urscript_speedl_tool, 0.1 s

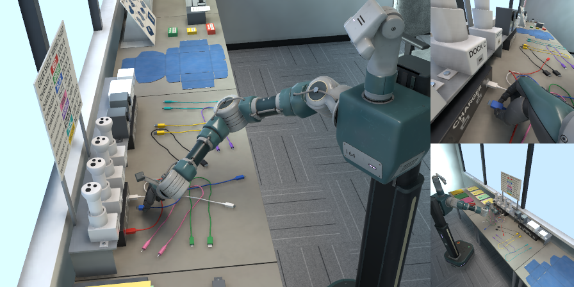R -288 1133 1293, -50 87 -3, -7 0 100, 5, tips 16 32 125, 16 60 127, 6 45 62, -10 43 56, -22 42 51. Base. Camera 1168, -3 57 82, 100 5 0

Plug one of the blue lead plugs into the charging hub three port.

speedl(in_tool([0.008, -0.001, 0.004, 0.03, 0.00, 0.04]), a=5)
rq_move(255)
set_thumb([0.000, 0.000, 0.000])
set_index([0.000, 0.000, 0.000])
set_middle([0.000, 0.000, 0.000])
set_ring([0.000, 0.000, 0.000])
set_little([0.000, 0.000, 0.000])
set_base([0.000, 0.000, 0.00])
